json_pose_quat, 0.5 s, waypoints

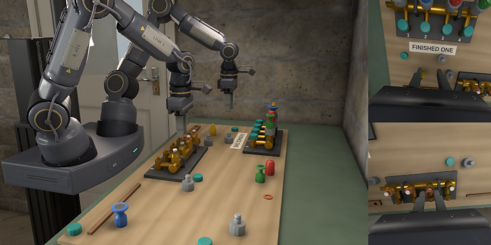R 375 21 132, 0 0 -100, 1 -100 0, 24. L 461 344 144, 0 0 -100, 1 -100 0, 37. Base. Camera 715 -909 447, -32 91 -27, 94 33 -3
{"right": {"position": [0.375, 0.021, 0.132], "rotation": [0.002, 1.000, 0.004, 0.001], "gripper": 0.024}, "left": {"position": [0.461, 0.344, 0.144], "rotation": [0.000, -1.000, -0.005, -0.001], "gripper": 0.037}, "base": [0.000, 0.000, 0.000]}

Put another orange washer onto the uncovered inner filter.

{"right": {"position": [0.375, 0.021, 0.125], "rotation": [0.001, 1.000, 0.004, 0.000], "gripper": 0.020}, "left": {"position": [0.461, 0.343, 0.144]}}
